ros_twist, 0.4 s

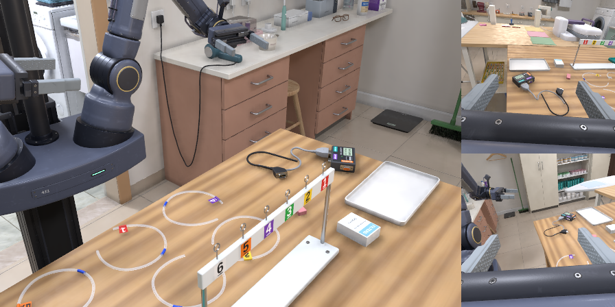R 370 -57 329, 3 99 -17, 100 -4 -6, 110. L 245 519 241, 98 -6 -17, -5 -100 2, 110. Camera 1187 -345 605, -67 57 -48, 65 76 0

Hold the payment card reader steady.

right_twist: {linear: {x: 0.004, y: 0.026, z: -0.011}, angular: {x: -0.02, y: 0.02, z: -0.04}}
right_gripper: {position: 0.070}
left_twist: {linear: {x: 0.014, y: 0.003, z: -0.003}, angular: {x: 0.01, y: 0.02, z: -0.04}}
left_gripper: {position: 0.079}
